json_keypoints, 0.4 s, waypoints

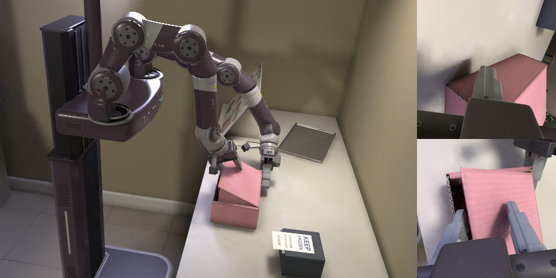R 431 -39 918, 35 47 -81, 92 -2 39, 54. L 562 1 842, 3 -79 -61, -1 -61 79, 0. Base. Camera 477 -1278 1667, -9 88 -46, 99 15 8
{"right": {"points": [389.1, -95.6, 1015.0, 396.8, -38.8, 903.2, 465.4, -40.1, 932.0]}, "left": {"points": [558.6, 95.7, 915.4, 562.0, -5.0, 849.6, 562.2, 7.3, 833.8]}, "base": [0.0, 0.0, 0.000]}

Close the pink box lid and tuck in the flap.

{"right": {"points": [387.1, -90.0, 1010.1, 372.4, -33.4, 892.8, 472.2, -35.9, 926.4]}, "left": {"points": [557.7, 95.9, 914.7, 561.3, -4.9, 848.9, 561.6, 7.4, 833.1]}, "base": [0.1, -0.1, 0.000]}
